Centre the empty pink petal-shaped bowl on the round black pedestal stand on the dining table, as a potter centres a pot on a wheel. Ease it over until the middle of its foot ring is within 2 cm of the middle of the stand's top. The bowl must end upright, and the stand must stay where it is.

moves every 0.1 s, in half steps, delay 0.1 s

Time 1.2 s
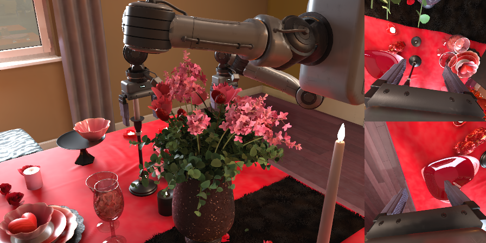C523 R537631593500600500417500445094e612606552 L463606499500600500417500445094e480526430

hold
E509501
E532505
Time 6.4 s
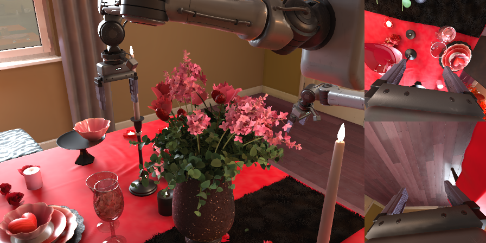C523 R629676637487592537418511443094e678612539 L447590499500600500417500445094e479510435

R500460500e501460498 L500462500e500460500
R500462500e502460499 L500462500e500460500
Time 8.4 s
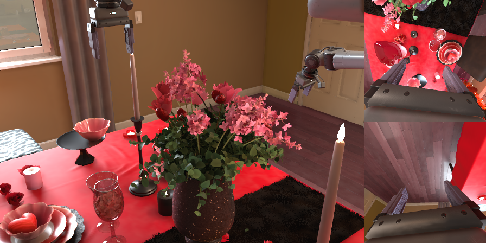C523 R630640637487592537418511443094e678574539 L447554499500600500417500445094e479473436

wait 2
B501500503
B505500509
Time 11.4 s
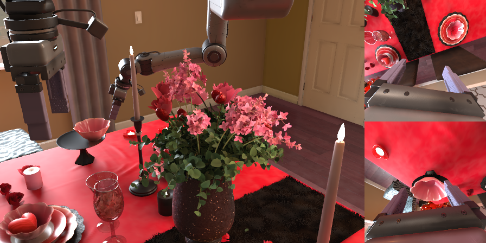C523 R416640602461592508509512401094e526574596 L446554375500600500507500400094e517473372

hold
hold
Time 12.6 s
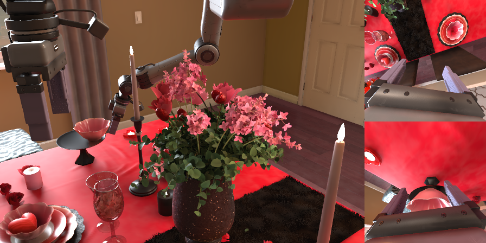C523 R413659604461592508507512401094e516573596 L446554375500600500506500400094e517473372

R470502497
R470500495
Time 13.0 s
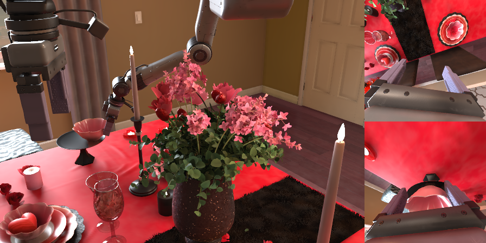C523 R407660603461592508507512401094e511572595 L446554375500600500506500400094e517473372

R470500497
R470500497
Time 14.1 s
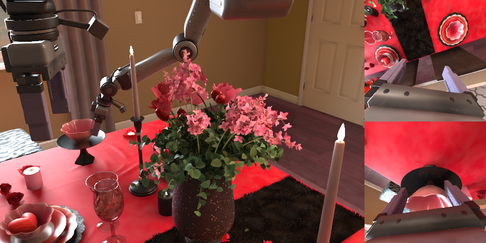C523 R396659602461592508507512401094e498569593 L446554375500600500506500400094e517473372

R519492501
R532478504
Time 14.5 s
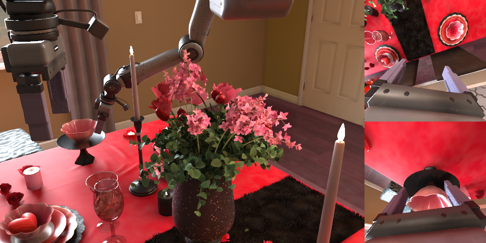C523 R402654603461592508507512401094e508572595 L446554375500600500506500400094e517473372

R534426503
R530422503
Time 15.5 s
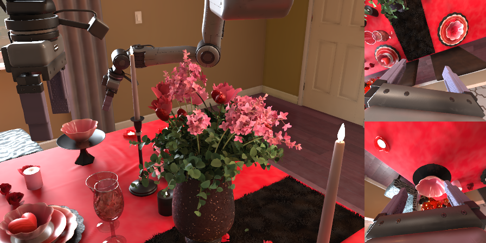C523 R411631604461592508507512401094e521574593 L446554375500600500506500400094e517473372

hold
hold
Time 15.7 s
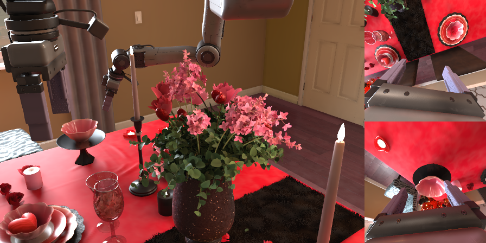C523 R411631604461592508507512401094e521574593 L446554375500600500506500400094e517473372

hold
hold
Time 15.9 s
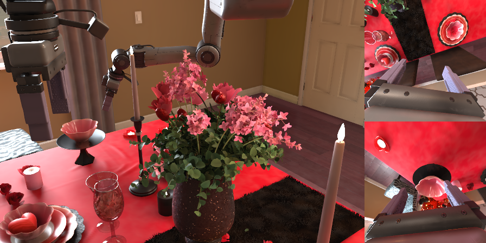C523 R411631604461592508507512401094e521574593 L446554375500600500506500400094e517473372

hold
hold
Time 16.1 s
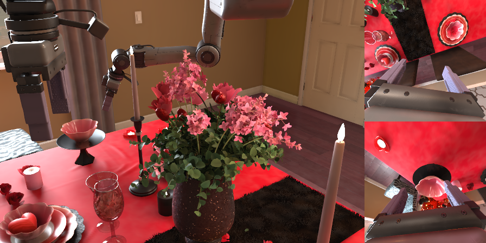C523 R411631604461592508507512401094e521574593 L446554375500600500506500400094e517473372

done
